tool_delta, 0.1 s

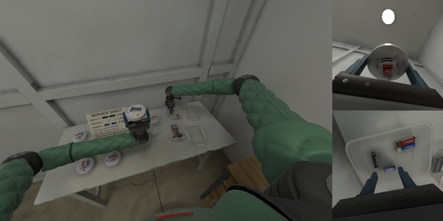R 36 707 769, 0 100 0, 35 0 -94, 58. L -148 381 397, 1 -100 0, 96 1 29, 99. Base. Head -17 42. Camera 758, 0 68 74, 100 0 0

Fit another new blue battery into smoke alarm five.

R500501516500500500500 L500500500500500500490 B500500500 E501500
